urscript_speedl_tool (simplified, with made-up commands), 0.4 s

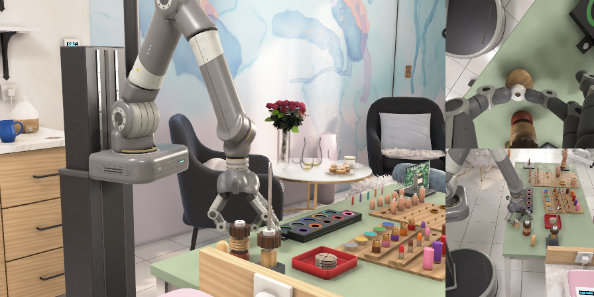R 46 459 1352, 4 100 -1, 99 -4 -15, 19, tips 0 -25 158, 30 100 173, 0 18 160, -30 100 174. Base. Camera 501, 0 17 99, 100 0 0

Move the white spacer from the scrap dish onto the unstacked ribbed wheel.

speedl(in_tool([0.001, 0.005, 0.027, 0.00, 0.00, 0.00]), a=5)
rq_move(247)
set_thumb([0.000, 0.000, 0.000])
set_index([0.000, 0.000, 0.000])
set_middle([0.000, 0.000, 0.000])
set_ring([0.000, 0.000, 0.000])
set_base([0.000, 0.000, 0.000])
